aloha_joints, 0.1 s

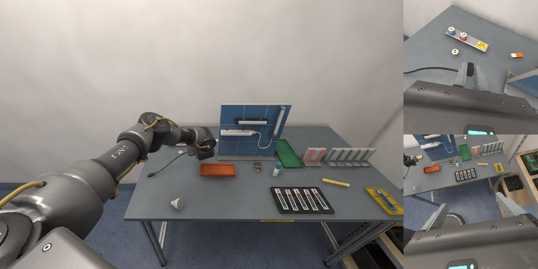R joints 52 123 5 143 -59 37 -48, 297 -397 578, 65 19 -73, 39 -91 11, 110. L joints 80 20 -117 60 -57 -46 -5, 729 384 125, 56 56 -60, 68 -73 -4, 17. Torso joints 883. Base. Head 26 37. Camera 129 38 743, 72 36 -60, 45 -90 0
[1.402, 0.356, -2.040, 1.039, -0.996, -0.807, -0.096, 0.15, 0.914, 2.151, 0.082, 2.497, -1.032, 0.648, -0.839, 1.00, 0.883, 0.000, 0.000, 0.000, 0.462, 0.642]

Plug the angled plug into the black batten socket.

[1.480, 0.381, -2.087, 1.156, -1.033, -0.833, -0.180, 0.00, 0.912, 2.151, 0.083, 2.497, -1.031, 0.647, -0.839, 1.00, 0.883, 0.000, 0.000, 0.000, 0.462, 0.642]
